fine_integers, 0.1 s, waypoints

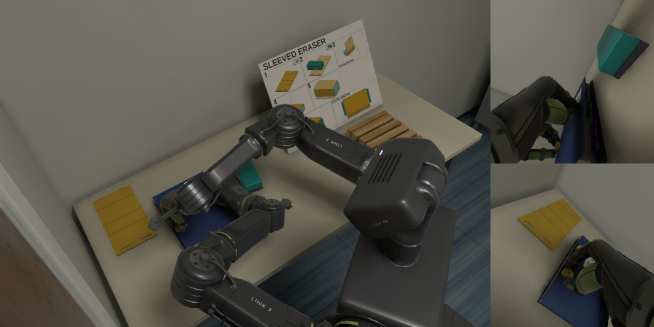R 558 -13 849, -1 0 -100, 92 -39 -1, 15, tips 14 29 124, 24 59 125, 9 60 126, -10 43 56, -22 42 51. L 510 -130 840, 70 12 -70, -62 59 -52, 0, tips 12 -46 122, 21 -51 126, 4 -51 127, -12 -47 122, -28 -85 109. Base. Camera 60 478 1748, 34 -61 -72, -90 -42 -7
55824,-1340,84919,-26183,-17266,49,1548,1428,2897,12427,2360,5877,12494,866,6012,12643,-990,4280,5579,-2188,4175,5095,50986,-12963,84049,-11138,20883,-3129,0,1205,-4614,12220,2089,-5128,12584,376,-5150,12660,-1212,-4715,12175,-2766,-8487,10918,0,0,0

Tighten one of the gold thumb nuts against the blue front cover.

55759,-1228,84730,-26123,-17330,64,0,1883,5993,11226,2161,4526,11931,510,4274,11766,-1000,4306,5561,-2130,4095,5147,50943,-12801,83023,-11146,21000,-2945,34,1498,-4678,12206,2044,-4300,12309,452,-4703,12400,-1212,-4708,12176,-2766,-8492,10915,-28,5,-1
